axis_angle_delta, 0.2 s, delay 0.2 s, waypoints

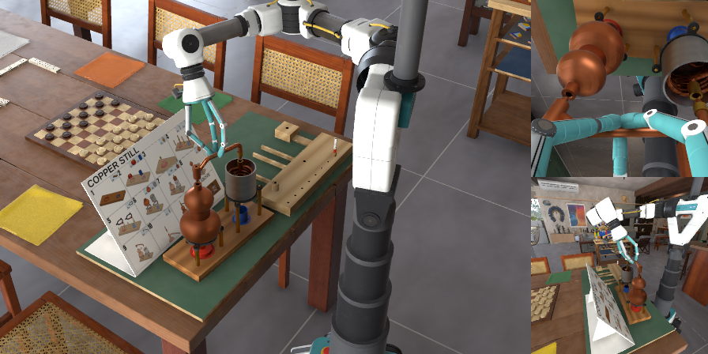R 440 -66 321, -34 32 -88, -76 -65 6, 5, tips 0 -3 199, 4 4 199, -16 10 199. Base. Camera -121 1396 1496, 22 -75 -63, -96 -28 0

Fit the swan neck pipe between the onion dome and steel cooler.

position: 0.0 0.1 -1.0; rotation: -0.03 0.25 0.97 0.2; gripper: 0.1; thumb: 0.0 1.2 -0.5; index: -1.5 -0.9 -0.7; middle: 1.6 -1.0 -0.6
base: 0.0 0.1 0.0
